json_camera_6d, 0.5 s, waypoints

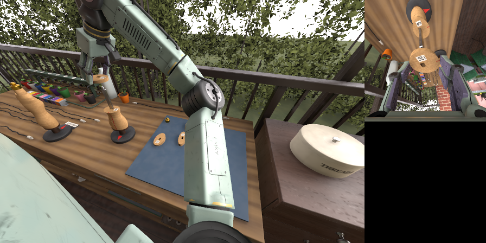R -315 -174 465, -48 54 69, -46 51 -72, 60. Base. Camera 505, 0 -75 -66
{"arm": {"position": [-0.315, -0.174, 0.465], "rotation": [0.746, 0.665, -0.008, -0.464, 0.512, -0.723], "gripper": 0.060}, "base": [0.000, 0.000, 0.000]}

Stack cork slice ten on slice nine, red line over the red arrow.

{"arm": {"position": [-0.316, -0.115, 0.515], "rotation": [0.743, 0.670, -0.014, -0.473, 0.509, -0.720], "gripper": 0.054}, "base": [0.000, 0.000, 0.000]}
